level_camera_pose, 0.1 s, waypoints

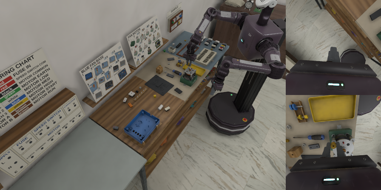R 348 1278 1459, 0 100 -1, 79 0 -62, 19. L 454 1203 1031, -19 98 -9, -4 8 100, 0. Base. Camera 1440, -5 76 65, 100 6 0
R587819615500600499579500438019 L613801508481598491496508600000 B500500500

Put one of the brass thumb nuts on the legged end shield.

R587820615500600500578500438000 L613801508480598492496508600000
